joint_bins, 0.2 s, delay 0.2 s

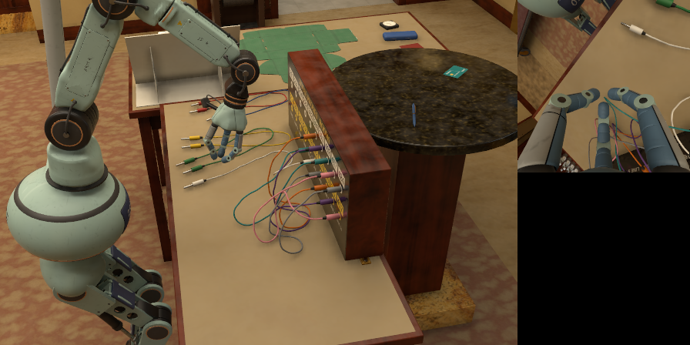R joints 9 14 110 -7 66 -19, 346 -93 178, -32 -8 -94, 92 21 -33, 15, tips 0 -15 146, 14 8 147, -14 8 147. Torso joints 278. Base. Camera 241 -1447 1085, 12 80 -58, 98 -18 -4

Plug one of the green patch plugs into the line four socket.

128 129 127 128 128 129 28 128 128 128 128 128 128 128 128 128 128 129 152 128
